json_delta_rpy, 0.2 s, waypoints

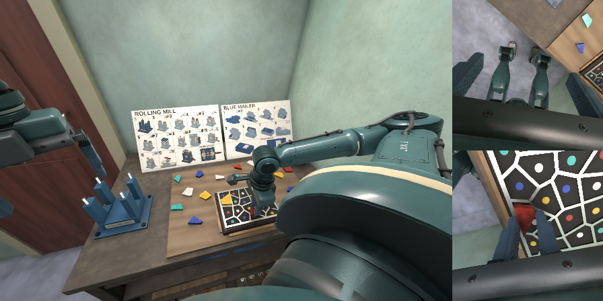R 261 -334 82, 0 0 -100, 87 -50 0, 23. L 414 44 336, 0 0 -100, 0 -100 0, 110. Base. Head -41 35. Camera 96 -58 533, 62 -54 -57, -66 -75 0

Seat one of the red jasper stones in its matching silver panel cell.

{"right": {"position": {"x": -3.8, "y": 2.9, "z": -9.4}, "rotation": {"roll": 0.0, "pitch": 0.1, "yaw": 2.7}, "grip": 0.00}, "left": {"position": {"x": 0.0, "y": 0.1, "z": 0.0}}, "base": {"forward": -0.3, "left": 0.0, "turn_left": 0.0}}
